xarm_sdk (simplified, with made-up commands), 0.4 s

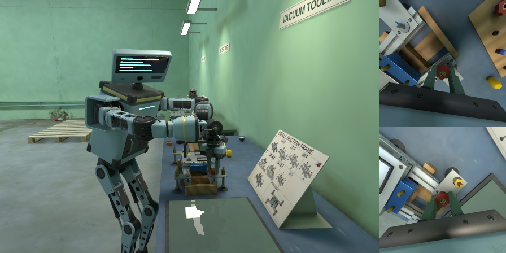R 641 -217 97, 0 0 -100, 99 -14 0, 28. L 472 89 98, 1 0 -100, 40 92 0, 28. Base. Camera 974 -1233 529, -40 89 -20, 91 40 -1
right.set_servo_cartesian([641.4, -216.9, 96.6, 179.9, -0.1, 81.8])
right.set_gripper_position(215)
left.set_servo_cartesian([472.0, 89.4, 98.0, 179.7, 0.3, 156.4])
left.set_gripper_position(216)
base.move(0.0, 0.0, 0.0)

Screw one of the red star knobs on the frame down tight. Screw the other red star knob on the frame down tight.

right.set_servo_cartesian([641.5, -216.9, 96.5, 179.9, -0.1, 50.8])
right.set_gripper_position(331)
left.set_servo_cartesian([472.0, 89.3, 98.0, 179.2, -0.2, 125.3])
left.set_gripper_position(331)
base.move(0.0, 0.1, 0.0)
